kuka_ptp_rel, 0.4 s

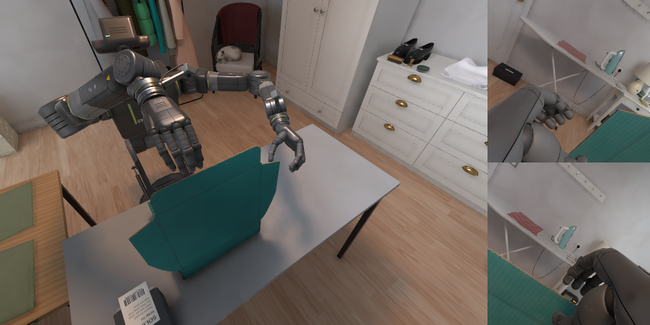R joints 125 7 -77 50 55 -70 44, 725 -41 448, 47 0 -88, 88 0 47, 39, tips 15 21 124, 21 74 125, 4 76 125, -12 73 122, -28 75 109. L joints 98 55 -80 85 74 -26 92, 711 234 278, 44 -83 -34, -88 -47 0, 52, tips 15 -13 124, 21 -80 125, 4 -80 125, -13 -81 121, -28 -83 109. Torso joints 189. Base. Camera 1069 -138 782, -59 38 -71, 56 83 -1

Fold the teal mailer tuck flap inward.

R: PTP_REL {A1 -2.36, A2 -0.21, A3 -0.43, A4 -0.51, A5 -1.45, A6 2.02, A7 0.49}
R: GRIP(26.8)
R: SET_thumb({thumb_x 0.5, thumb_y 7.8, thumb_z -1.4})
R: SET_index({index_x 0.0, index_y -4.9, index_z -0.2})
R: SET_middle({middle_x 0.0, middle_y -2.9, middle_z -0.2})
R: SET_ring({ring_x 0.0, ring_y -1.1, ring_z 0.0})
L: GRIP(52.0)
